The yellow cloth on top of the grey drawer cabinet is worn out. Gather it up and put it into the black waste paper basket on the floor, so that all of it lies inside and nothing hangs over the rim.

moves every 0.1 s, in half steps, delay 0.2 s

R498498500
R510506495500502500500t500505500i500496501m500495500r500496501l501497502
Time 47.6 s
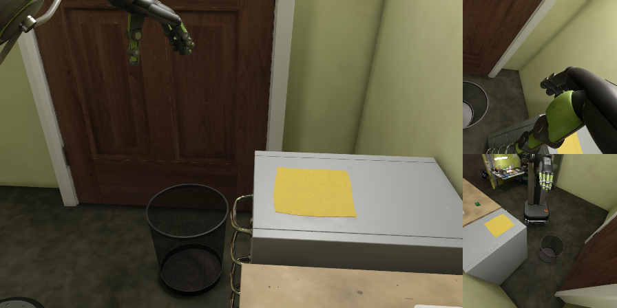C533 R464565443500600500576500566084t516498613i525600610m507602614r489602610l471598591e443518346

R531518486500504500500
R558532473500506500500t500505500i500497501m500495500r500496501
R578542464500508500500t500504500m500495500r500495500l500497501
R590546459500510500500t500504500
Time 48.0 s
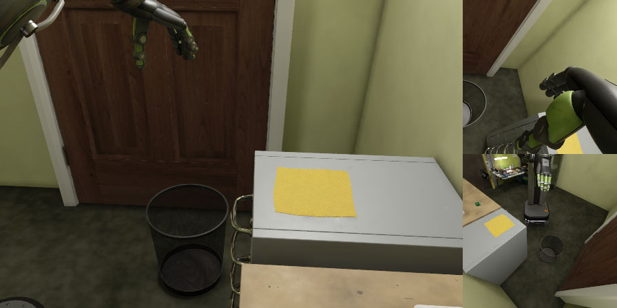C533 R470569440500600500577500564078t516503613i525597611m506597614r489598611l471595592e445519344

R595548455500512498500i500497501
R597546455500512498500t500501500i499500500l500501500
R597546455500512498500t500507500i500497501m500498500l500500501
R597544455500510500500t500501500m500499500l500503499
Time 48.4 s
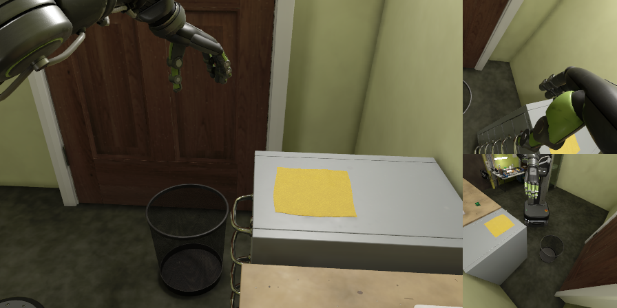C533 R486577433500600500581500559072t516506613i525595611m506594614r489593611l471592593e448524341

R597544455500510500500t500506500i500497501m500498500l500499501
R595544457500510498500t500497500i500499500m500501500
R597548455500512498500m500501500
R595548457500512498500
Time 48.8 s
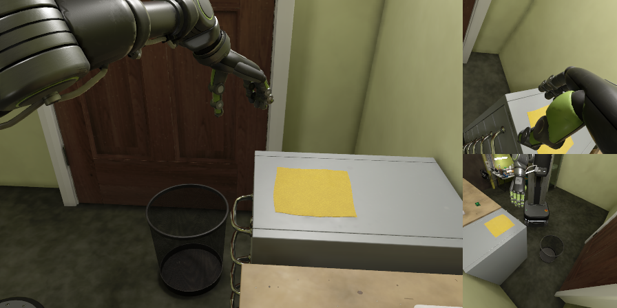C533 R505586424499600500585501553066t516510614i525593612m506592614r489593611l471593593e452530338

R593550457500512498500
R590552459500510498500
R588558461500510498500
R578558466500508498500
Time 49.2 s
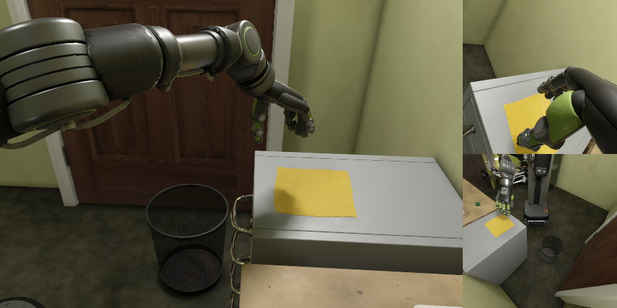C533 R525596416500600500589501546068t516507614i525589613m506593614r489593611l471592594e456537340

R562556473500506498500
R543544482
R529534490
R514520495
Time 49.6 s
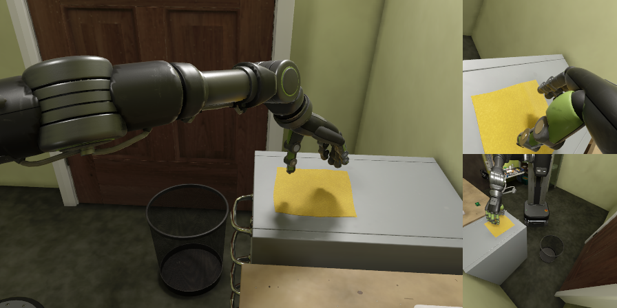C533 R539608409499600499591501542068t516507614i525589613m506593614r489593611l471592594e458548346

R504508498
hold
hold
hold
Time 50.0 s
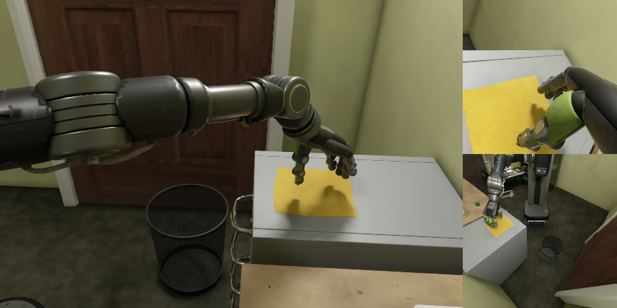C533 R542612408500600500591500542068t516507614i525589613m506593614r489593611l471592594e459553349

hold
hold
R498494502
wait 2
R496498500
hold
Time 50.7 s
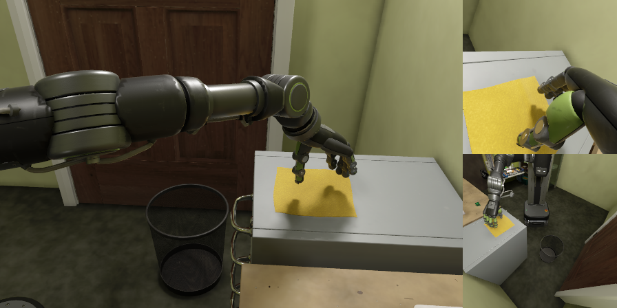C533 R542612408500600500591500542068t516507614i525589613m506593614r489593611l471592594e459553349

hold
R498500498
R496504498
R494508496
R494508496
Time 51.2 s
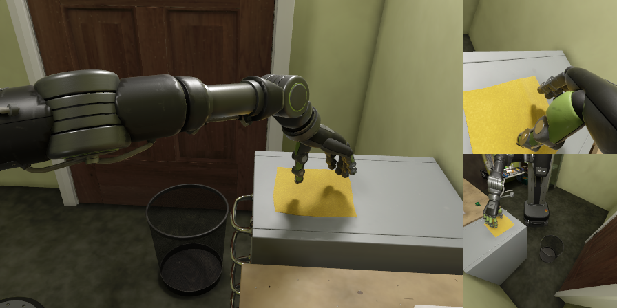C533 R542612408500600500591500542068t516507614i525589613m506593614r489593611l471592594e459552349

R494508494
R494508494
R492510496
R494510496
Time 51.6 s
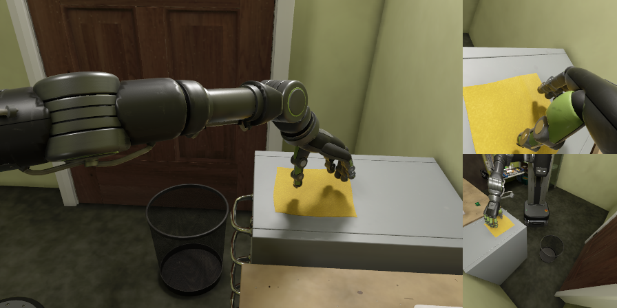C533 R542614407500600500591500542068t516507614i525589613m506593614r489593611l471592594e459552347

R496510498
R498510498
R498510500
R498510500
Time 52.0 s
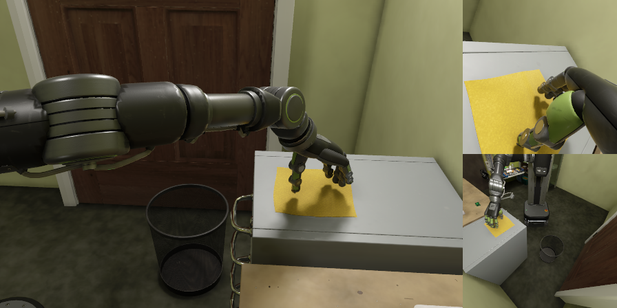C533 R541616406500600500591500542068t516507614i525589613m506593614r489593611l471592594e459553346

R498510500
R498510500
R498510502
R498498500
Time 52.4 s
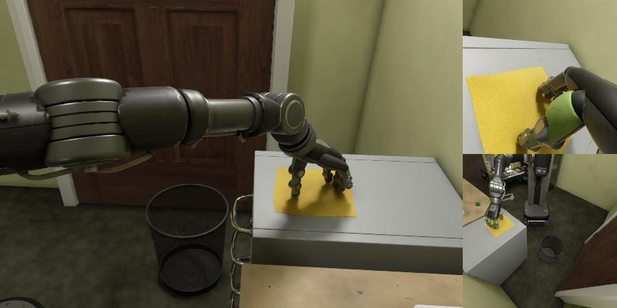C533 R541619406500600500591500542068t516507614i525589613m506593614r489593611l471592594e459554347

Rt500501500
hold
hold
hold
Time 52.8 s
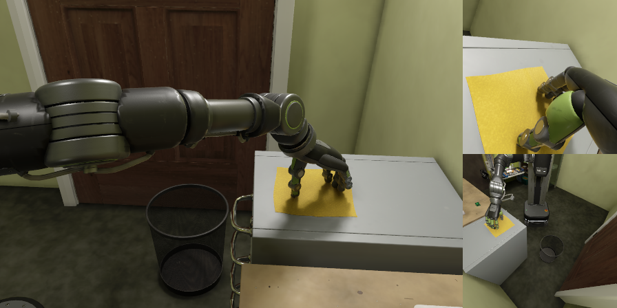C533 R541619406500600500591500542069t516506613i525589613m506594614r489593611l471592594e459554347

hold
R498502500
R498506500t500502500i500496501m500497500r500496500
R498508500t500505500i500494501m500495500r500494500l501498501
Rm500495500r500494500
Ri500495500m500495500r500494500l500498501
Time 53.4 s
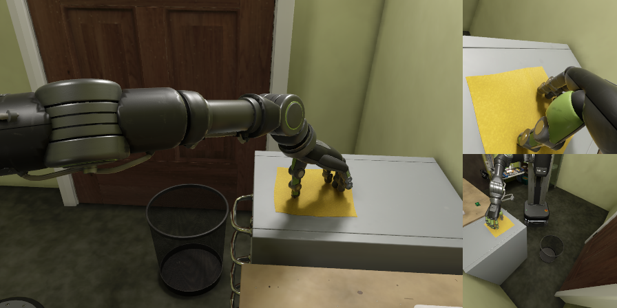C533 R541619406500600500591500542067t516507613i525587613m506593614r489591611l471592594e459554347

Rt501505500i500495500m500495500r500494500l500497501
Rt501505500m500494500r500494500l500496502
Rt501505500i500501500m500494500r500494500
Rt500506500i500501500m500495500r500494500l500499500
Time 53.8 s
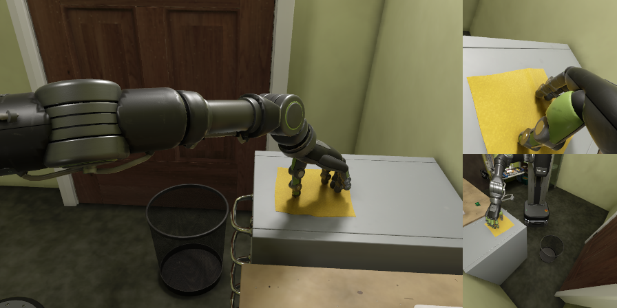C533 R541619406500600500591500542059t516509613i524580613m506588614r489583611l472589595e459554347

Rt500506500m500495500r500495500l500498501
Rt500506500i500501500m500495500r500495500
Rt501506500m500495500r500495500l500500501
Rt501506500m500495500r500496500l500497501
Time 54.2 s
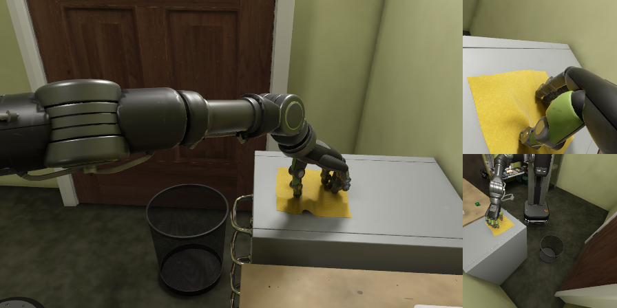C533 R541619406500600500591500542054t516512613i525581613m506582614r489576611l471586596e459554347

Rt501506500r500496500l501495501
Rt501506500i500505499m500496500r500496500l500495501
Rt500506500m500496500r500496500l500495501
Rt500506500i500506499m500496500r500496500l500494501
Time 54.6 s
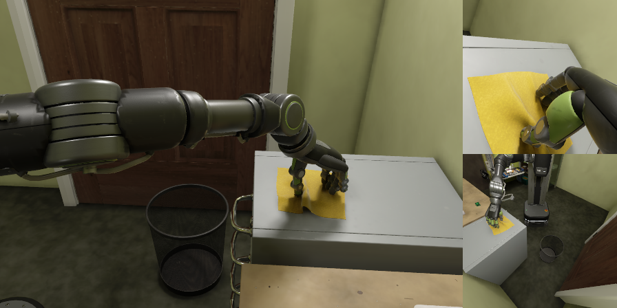C533 R541619406500600500591500542050t516514613i525582613m506578614r489571611l472581598e459554347

Rt500506500i500507499m500496500r500496500l500494501
Rt501507500i500508499m500496501r500496500l500494501
Rr500496500l500495500
Rt501507500i500504499m500496500r500496500l500495500
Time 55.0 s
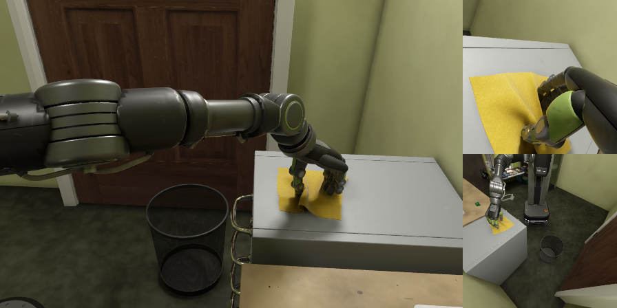C533 R541619406500600500591500542050t515516613i525592612m506573614r489566611l472571599e459554347

Rt500507500m500495500r500496500
Rt500507500m500495500r500496500l500499500
Rt500508500m500495500r500495500l500498500
Rt501508500m500495500r500495500l500498500
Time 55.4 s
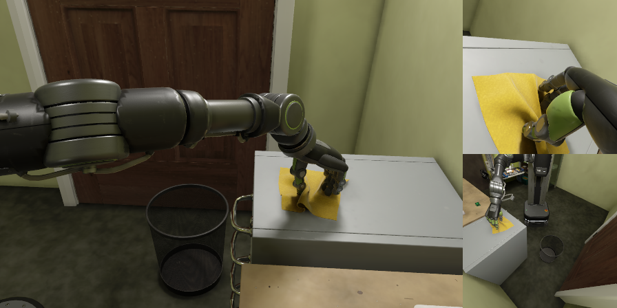C533 R541619406500600500591500542045t516520614i525593612m506568614r489562611l472566599e459554347

Rt501508499m500495500r500495500l500498500
Rt501509499m500495500r500495500l500498500
Rt501509499m500495500r500495500
Rm500495500r500495499
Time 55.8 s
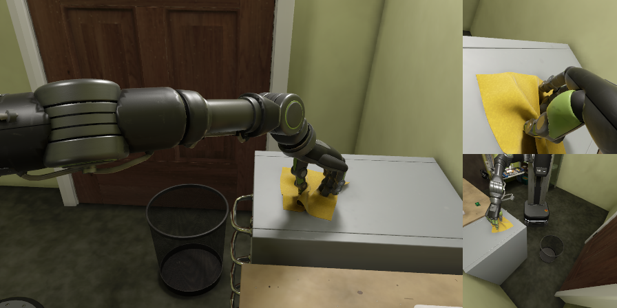C533 R541619406500600500591500542037t516524614i525593612m506562614r489556611l472564599e459554347

Rt501507500m500495500l500498500
Rm500495500l500498500
Rt500507500m500495500l500497500
Rt500508500m500495500l500496500
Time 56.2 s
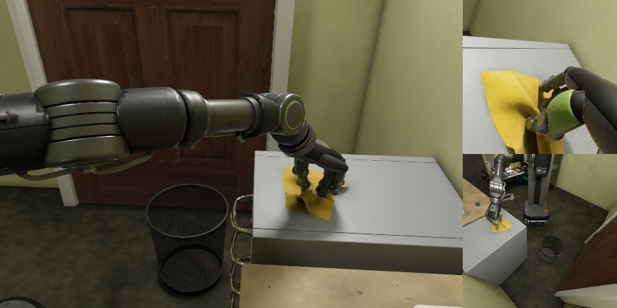C533 R541619406500600500591500542029t516530614i525593612m506556614r489551611l472562599e459554347

Rt501509499l500495499
Rt501511499l500495499
Rt501511499
Rt501510499l500497500
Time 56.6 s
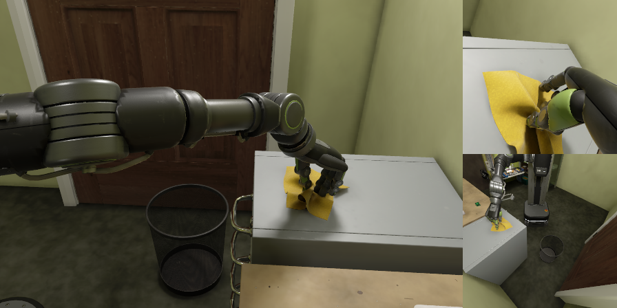C533 R541618406500600500591500542023t515533615i525594612m506551615r489550610l472557599e459554347

Rt501510498
Rt501511497
Rt501512497i500497501m500497499r500506502l500506501
Rt503524491i500491502m499494497r500516501l501514501
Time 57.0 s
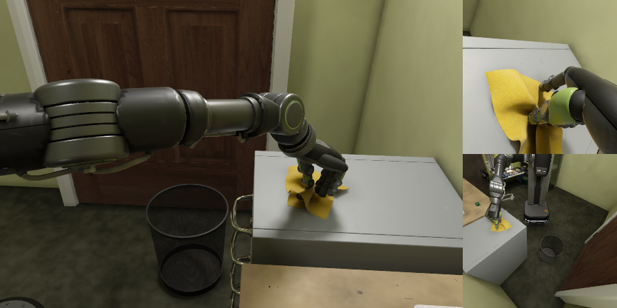C533 R541619406500600500591500542019t515538615i525594612m506551615r489550610l472554598e459554347

Rt505535484i500485502m499491495
Rt506539480i500485501m499490494r500510499
Ri500489500r500503500l500502500
Rt502524485i500494500l500499500
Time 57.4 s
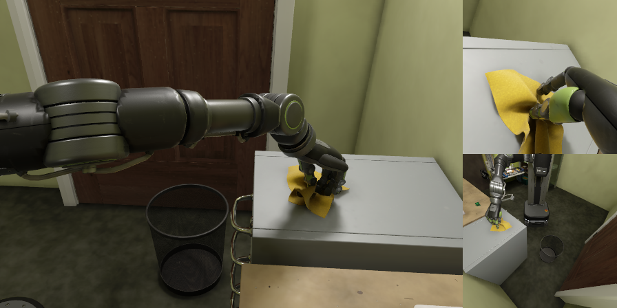C533 R541619406501600500591499542002t518549612i525582614m505552615r489564611l472566599e459554347

Rt500513491
R496504500t500511492m500495498
hold
hold
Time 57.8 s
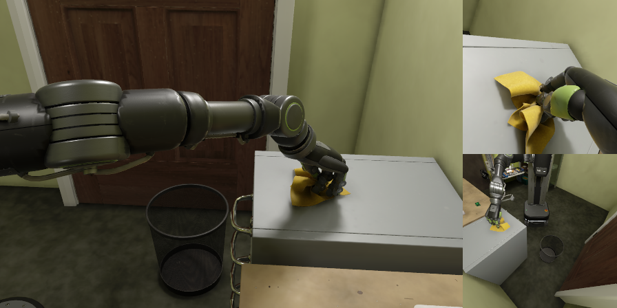C533 R541619406501600500591499542000t521565604i525580614m505545611r489565612l472566599e459554347

hold
Rt501509494
hold
R498494500
R498480500
R496454504
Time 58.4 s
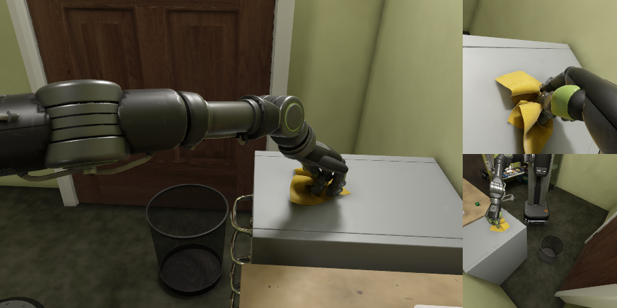C533 R541619406501600500591499542000t520566604i525581614m505544611r489565612l472566599e459554347

R490428507
R483412517
R474410529
R468420536
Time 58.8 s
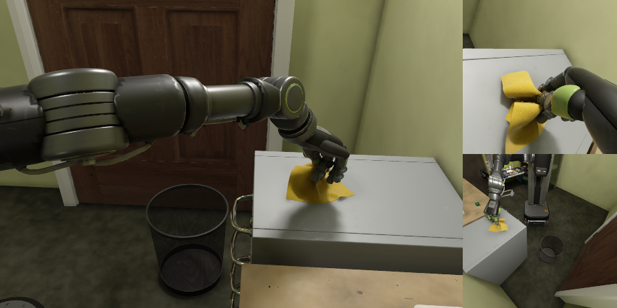C533 R540610407500600500591500542000t519566604i525581614m505544611r489565612l472566599e459551346

R466440536
R472464526
R485484515
hold
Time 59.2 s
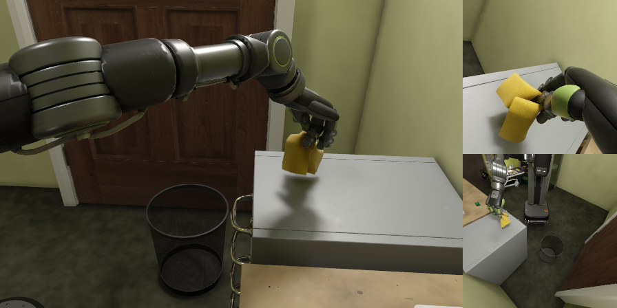C533 R535596414500600500591500542000t519566604i525581614m505544611r489565612l472566599e457543346

hold
hold
hold
hold
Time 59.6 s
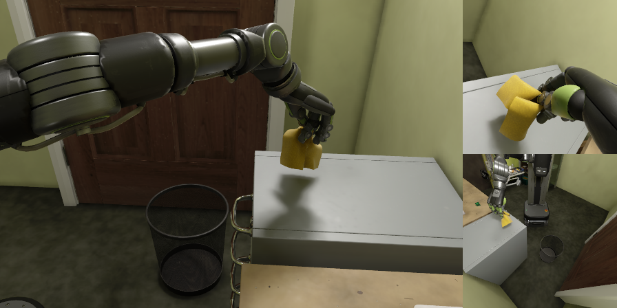C533 R534595415500600500591500542000t519566604i525581614m505544611r489565612l472566599e457542347

hold
hold
hold
hold
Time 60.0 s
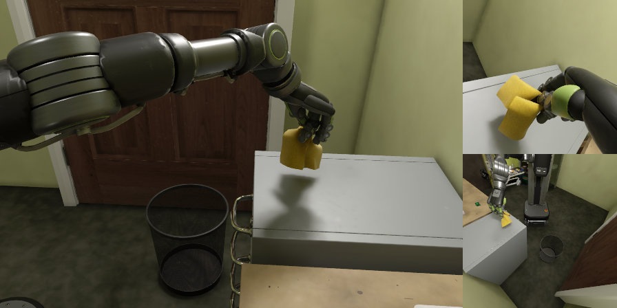C533 R534595415500600500591500542000t519566604i525581614m505544611r489565612l472566599e457542346

hold
hold
hold
hold
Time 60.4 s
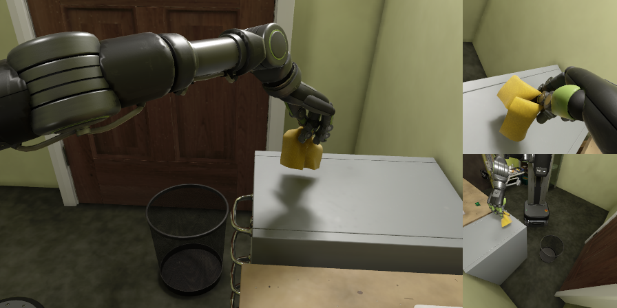C533 R534595415500600500591500542000t519566604i525581614m505544611r489565612l472566599e457542346

hold
R496498502
R481498517500496500500
R462498538500492500500
R440498561500488500500
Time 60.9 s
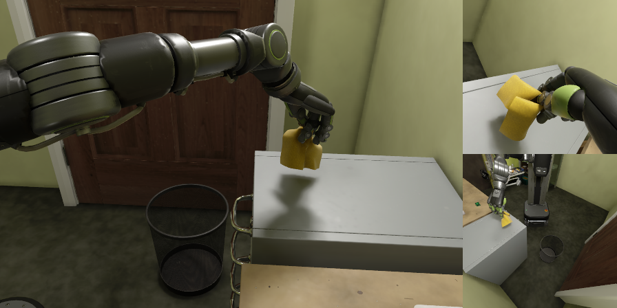C533 R533595415500600500591500542000t519566604i525581614m505544611r489565612l472566599e457542346

R428500574500486500500
R419504583500482500500
R415506585500482500500
R417508583500482500500i499493500
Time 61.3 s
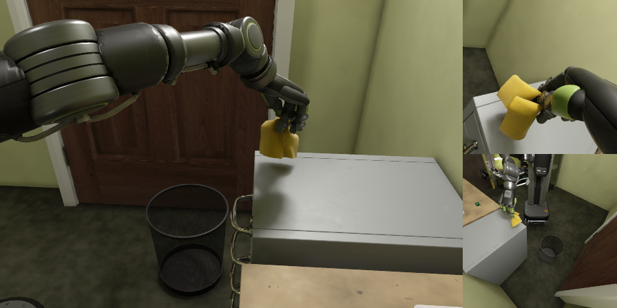C533 R522596427500600500587500549000t519566604i525581614m505544611r489565612l472566599e456540349

R417508583500482500500
R417512585500482500500
R417514583500482500500
R417518583500482500500
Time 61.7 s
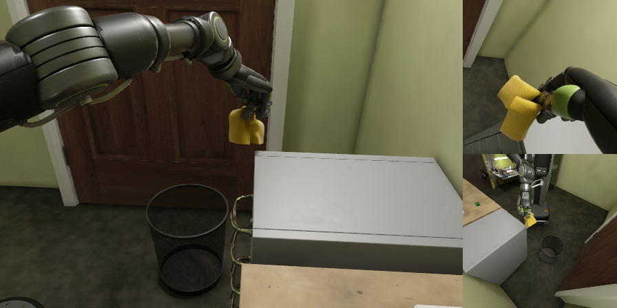C533 R506597444500600500580500560000t519566604i524581614m505544611r489565612l472566599e454539356

R419518581502482500500
R419524581502484500500
R423528580500484500500
R421536580500482500500
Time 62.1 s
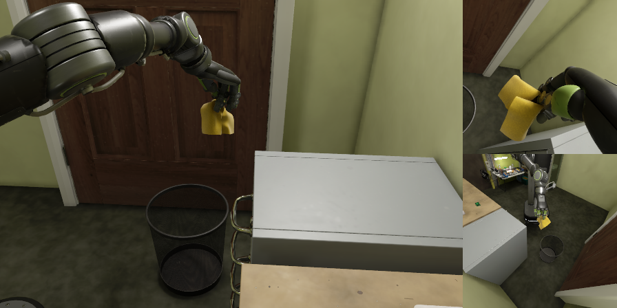C533 R490601460500600500572500569000t519566604i524581614m505544611r489565612l472566599e450540366

R424542576500482498500
R428554572502482498500
R434562566502484498500
R449570551502488500500
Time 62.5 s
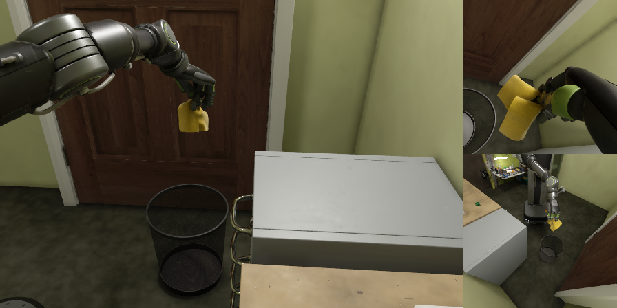C533 R473611477501600499562500578000t519566604i524581614m505543611r489565612l472566599e442549382

R464568536
R483558519
R491544510
R498524502
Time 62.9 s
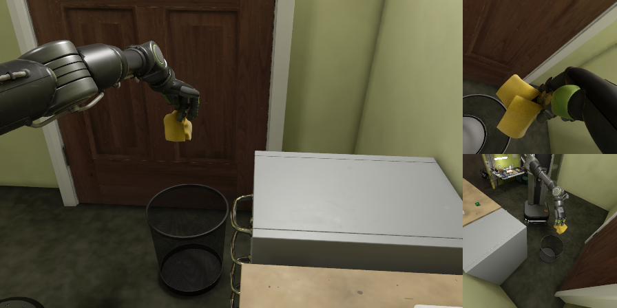C533 R466623485500600500558500581000t519566604i525581614m505543611r489565612l472566599e436557388

hold
hold
hold
hold
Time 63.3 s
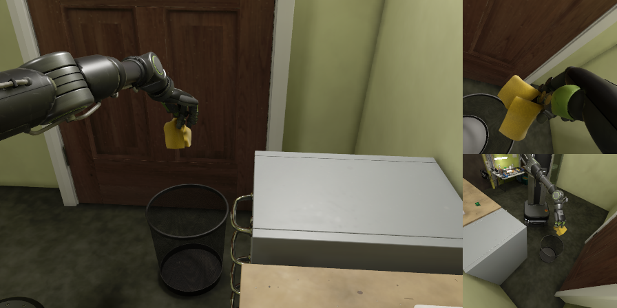C533 R465627486500600500558500581000t519566604i525581614m505543611r489565612l472566599e433562390

hold
hold
R500500498
hold
hold
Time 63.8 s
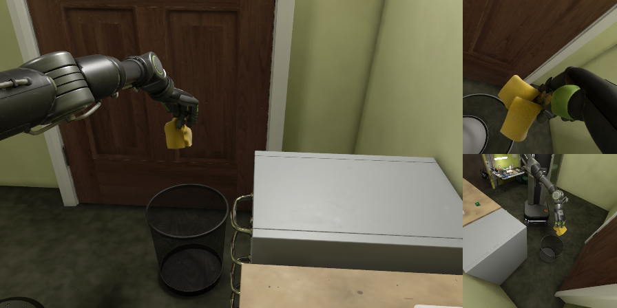C533 R465627486500600500558500581000t519566604i525581614m505543611r489565612l472566599e433562390

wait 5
R500500500
R500508500e496508504
R498516500e496514504
R498524500e498522502
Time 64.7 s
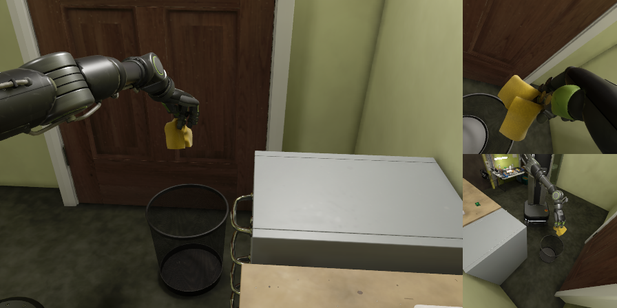C533 R465628485500600500558500581000t519566604i525581614m505543611r489565612l472566599e433562390

R498528500e500532500
R498536500e500540502
R498544498e500544502
R498544498e498542504
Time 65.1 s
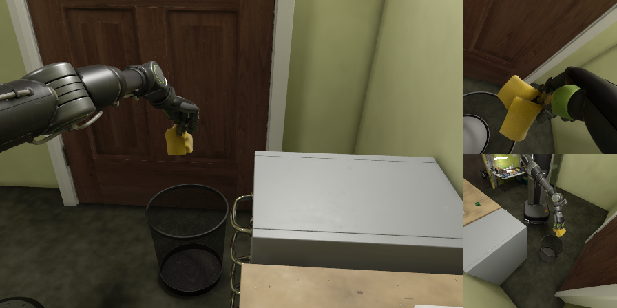C533 R465633486500600500558500581000t519566604i525581614m505543611r489565612l472566599e433566390

R498530500e498530502
R498530500e498534504
R500524500e500528502
R500532498e502534502
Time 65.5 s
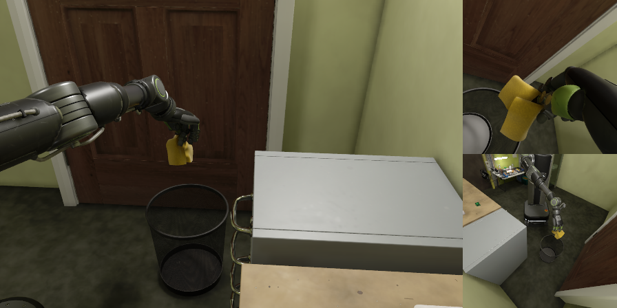C533 R465642486500600500558500581000t519566604i525581614m505543611r489565612l472566599e432575391

R500538500e500542500
R498542498e500544502
R500526498e500528502
R500514498e502516502
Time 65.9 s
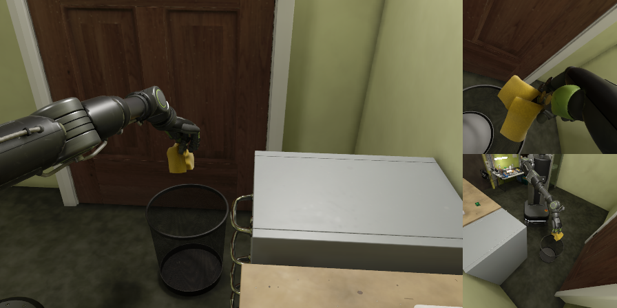C533 R465648486500600500558500581000t519566604i525581614m505543611r489565612l472566599e432581391

R500516500e502522502
R498532500e500534502
R498536500e500538500
R498536500e500538502
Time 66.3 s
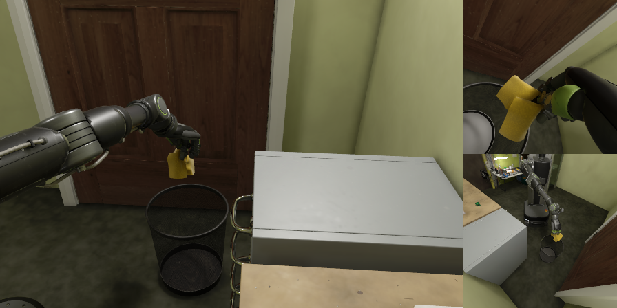C533 R465653485500600500558500581000t519566604i525581614m505543611r489565612l472566599e433586391

R498536500e500540500
R498540498e500542502
Re504530498
R500514498e500516502
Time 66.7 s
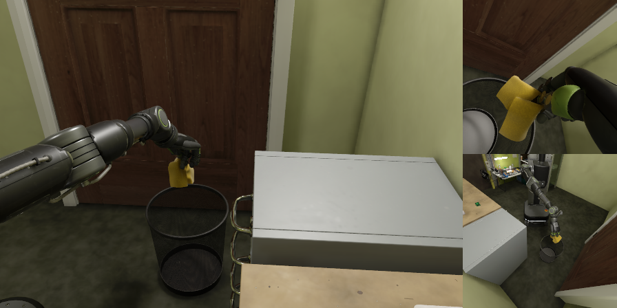C533 R465661486500600500558500581000t519566604i525581614m505543611r489565612l472566599e432593391

R500508500e498508504
R500516500e498516504
R498520500e500522502
R498520500e502524500
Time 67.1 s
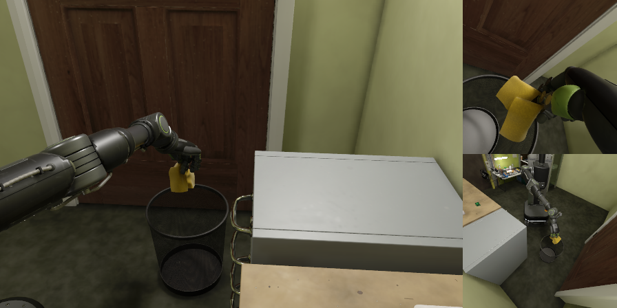C533 R465664485500600500558500581000t519566604i525581614m505543611r489565612l472566599e432597391

R500530500e500534500
R500532500e500536500
R500534498e500534502
R498528500e500530500
